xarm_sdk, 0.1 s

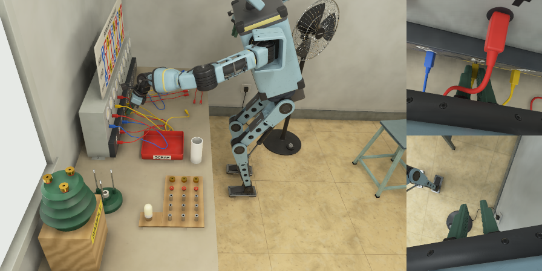R 107 -552 102, 22 12 -97, 49 -87 1, 22. L 699 326 55, 47 1 -88, 2 -100 0, 11. Base. Camera 388 1773 1117, -4 -77 -64, -100 0 6
right.set_servo_cartesian([107.2, -552.3, 101.9, 179.7, -14.3, 29.6])
right.set_gripper_position(168)
left.set_servo_cartesian([698.6, 325.9, 55.0, 180.0, -27.9, 1.1])
left.set_gripper_position(83)
base.move(0.0, 0.0, 0.0)

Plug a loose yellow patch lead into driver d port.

right.set_servo_cartesian([108.0, -552.3, 101.9, 179.7, -14.2, 29.6])
left.set_servo_cartesian([707.4, 324.6, 54.9, 179.8, -28.5, 1.0])
left.set_gripper_position(1)
base.move(0.2, 0.1, 0.0)
